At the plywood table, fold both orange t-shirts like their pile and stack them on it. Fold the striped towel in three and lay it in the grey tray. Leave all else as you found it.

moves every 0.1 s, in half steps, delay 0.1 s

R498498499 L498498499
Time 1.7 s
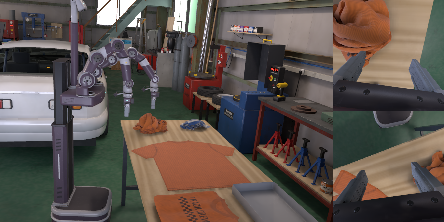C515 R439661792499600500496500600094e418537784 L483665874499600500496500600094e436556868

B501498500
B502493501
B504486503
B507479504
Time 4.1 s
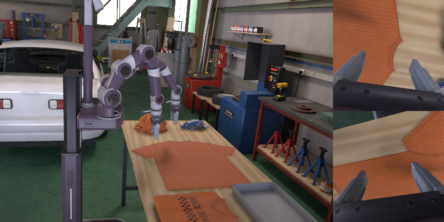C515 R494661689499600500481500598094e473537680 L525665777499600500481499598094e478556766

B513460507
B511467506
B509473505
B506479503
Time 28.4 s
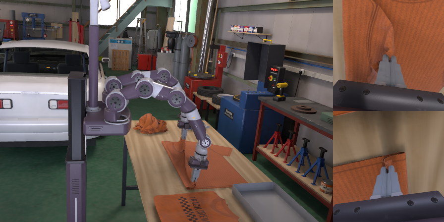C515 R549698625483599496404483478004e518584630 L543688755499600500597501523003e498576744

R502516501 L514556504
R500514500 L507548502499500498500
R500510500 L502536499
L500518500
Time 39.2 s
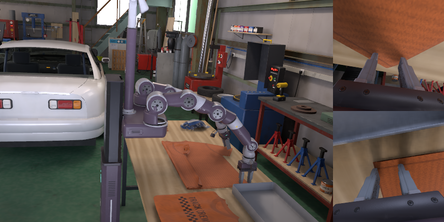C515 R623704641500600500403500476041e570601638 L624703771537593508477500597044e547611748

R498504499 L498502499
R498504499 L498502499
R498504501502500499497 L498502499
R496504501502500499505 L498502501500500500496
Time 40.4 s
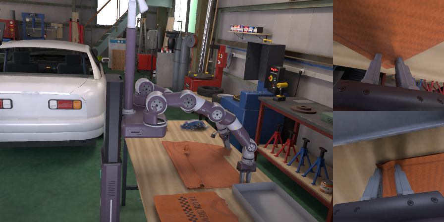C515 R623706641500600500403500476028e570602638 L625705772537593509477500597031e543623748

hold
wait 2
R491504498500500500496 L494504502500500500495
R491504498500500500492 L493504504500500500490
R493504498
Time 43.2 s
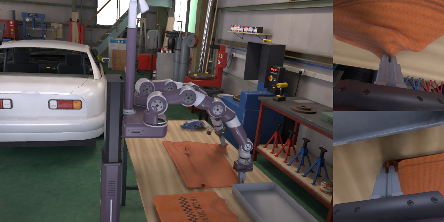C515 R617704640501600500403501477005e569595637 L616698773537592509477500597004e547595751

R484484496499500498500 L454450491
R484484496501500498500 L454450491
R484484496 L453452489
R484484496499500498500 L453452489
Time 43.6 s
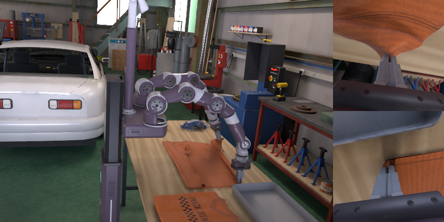C515 R614701639503600501403503477005e568589637 L606688771537593509477500597004e545578751

R487484498499500496500 L453450489499498502500
R484484496 L451450489
R484484496501500498500 L451452489
R484484496501500498500 L451452489499502504500
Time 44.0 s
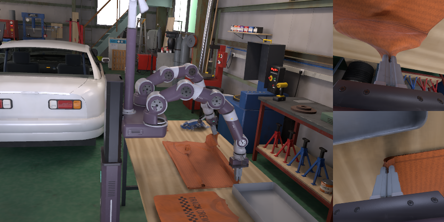C515 R611698638505600501403505477005e567584637 L597677768536593509476500597004e540565750

R484484496501500498500 L447454488
R484486496501500498500 L445458489499500504500
R482488495501500496500 L440468488
R482492495 L438480487499500504500
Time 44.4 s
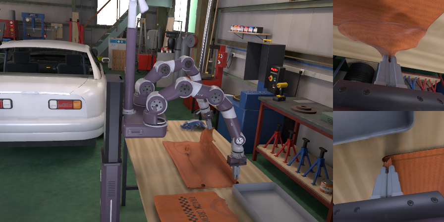C515 R608695638507600502403507477005e565579636 L587667765534594508477500597004e533553748

R480498495499500496500 L436504487498500509500
R482502495501500496500 L436526487497500511500
R482508497 L442536488497500511500
R482510497501500498500 L447540488498500509500
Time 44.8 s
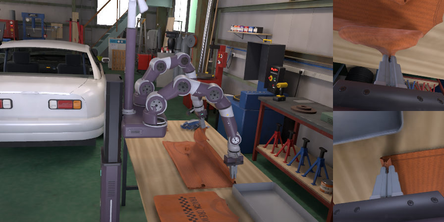C515 R604694637510599502403510477005e564576635 L574668763529595507477500597004e527550747

R484510496 L449544488498500509500
R484508496499500496500 L449546488498500509500
R484510496499500496500 L451546489498500509500
R484510496501500496500 L451544489498500507500
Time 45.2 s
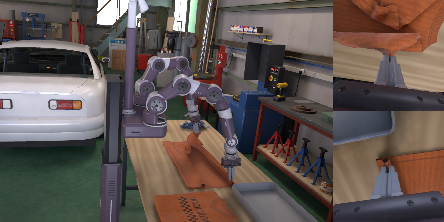C515 R601697636511599502403512477005e563577634 L563677760522597506477500597004e525556747

R484510494 L451544489498500507500
R482510495501500498500 L451544489498500509500
R484510496501500496500 L449544488498500509500
R484510496 L449544488498500509500
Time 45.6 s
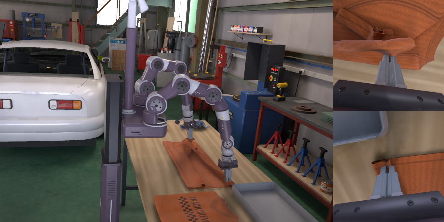C515 R597700635514599503404514477005e562578634 L553687758516599504477500597004e523564747

R482510497501500498500 L451542489498500507500
R484508496 L453542489498500507500
R486506496499500498500 L460534491500500506500
R489506497499500498500 L471524494499500504500
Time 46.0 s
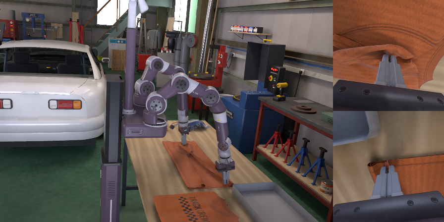C515 R595702635515599504404516477005e559580633 L544696755511599502477500597004e520572747

L484512496
L494502500501500502500
hold
hold
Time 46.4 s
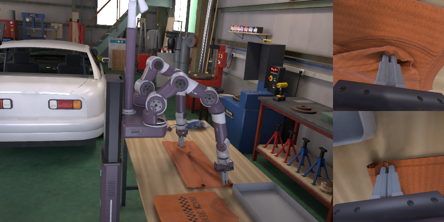C515 R593703634516599504404517477005e558581633 L539701754508600502477500597004e520575747

hold
R500496500 L511484503499500498500
R502494501 L527470507501500496500
R507492502501500502500 L538458510502500493500
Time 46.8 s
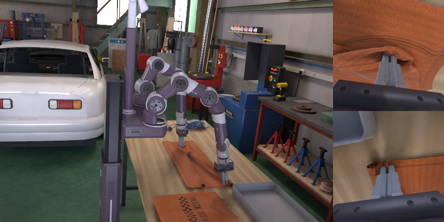C515 R593703634516599504404516477005e558581633 L539700754508600502477500597004e521574747

R509490502 L547448511502500493500
R511488501499500502500 L551444512500500494500
R511490503499500502500 L553446512502500493500
R511490503499500504500 L551446512502502491500
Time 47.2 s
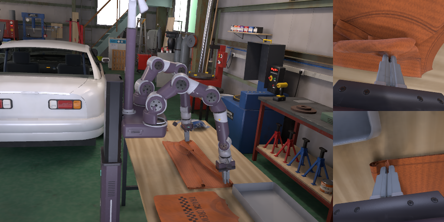C515 R596701635514599503404515477005e561579633 L550689757513599503476500597004e524565747

R511488501 L551446512502500491500
R511486503 L552446514502500491500
R512486505499500502500 L554448514502500491500
R514486504 L558450514504500491500
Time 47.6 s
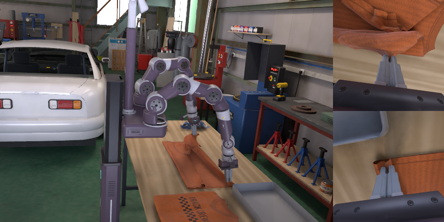C515 R598699635512599503403513477005e563578634 L562677760519598505477500597004e528555748

R516484504499500504500 L563454515503500489500
R520484505499500504500 L565458517503500489500
R518484505499500504500 L568462518503500489500
R516488506499500504500 L565484517503500489500
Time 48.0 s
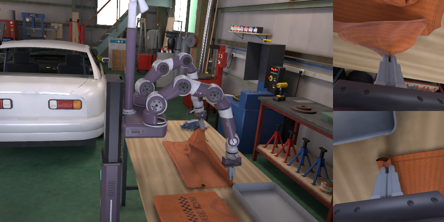C515 R602696636509600502403509477005e564577635 L576668763526596506477500597004e531549748

R516492504 L561508516501500489500
R513496502499500502500 L549524511502500493500
R509498502 L534528509503500495500
L518518505501500496500
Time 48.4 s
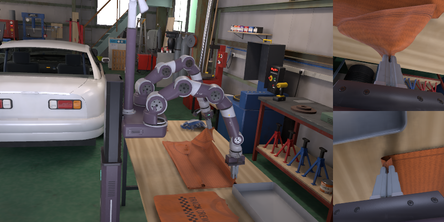C515 R606694637506600501403506477005e565578636 L589669766532595508477500597004e536554749

hold
hold
hold
hold
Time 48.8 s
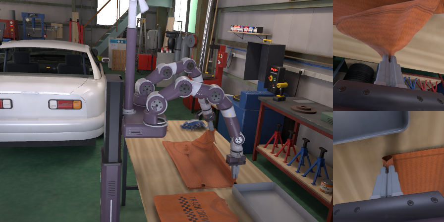C515 R607694637506600501403506477005e565578636 L592671767533594508477500597004e537557749

hold
R500498500 L498500501
R499498498 L498500501
L496500501
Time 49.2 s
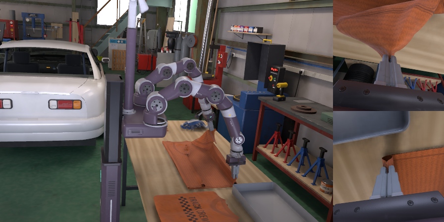C515 R607694638506600501403506477005e565578636 L592671767533594508477500597004e537558749

hold
hold
hold
hold
R501500502501500502500 L511508503
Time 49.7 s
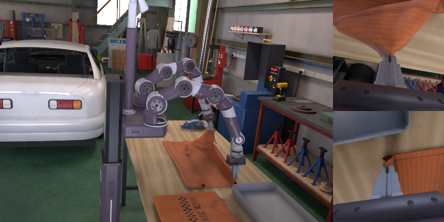C515 R607694637506600501403506477005e565578636 L592671767533594508477500597004e537558749

R505502503 L525516507501500498500
R507504502501500502500 L536526510
R509504504499500502500 L543532511
R507504504499500502500 L543536511501500498500
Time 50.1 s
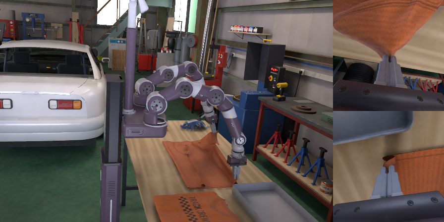C515 R608695638504600501403504477005e566580636 L598676769534594508477500597004e540563750

R507506502499500504500 L540538509501500496500
R507508502 L538542508501500496500
R507508502499500502500 L535544506501500496500
R507506502499500502500 L529536506
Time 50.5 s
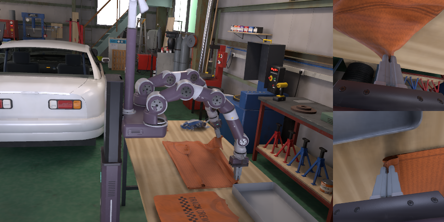C515 R610697638502600501403502477005e567583636 L606684771535593509477500597004e545575751

R504504501501500502500 L518526503
R500502500 L507512502
hold
hold
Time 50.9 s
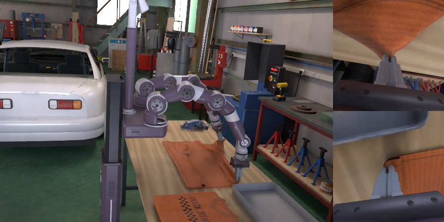C515 R612698639500600501403500477005e568586637 L611691772536593509477500597004e546584751

hold
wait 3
L498496499
hold
hold
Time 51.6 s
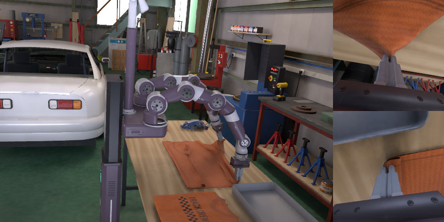C515 R612698639500600501403500477005e568586637 L611691771536593509477500597004e546584751

L498498501
R496496499 L489496499
R493494498499500498500 L474492495
R491494496 L458488491501500502500
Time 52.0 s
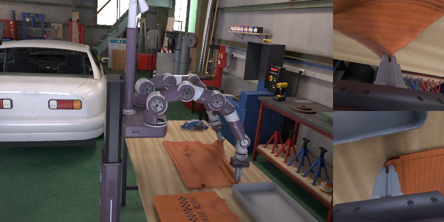C515 R611698639500600501403500477005e568586637 L610690771536593509477500597004e546583751

R484492496499500496500 L444484487499500504500
R482492497501500496500 L435486485
R482494497501500496500 L433488484497502505500
R482496495501500496500 L431490485498502507500
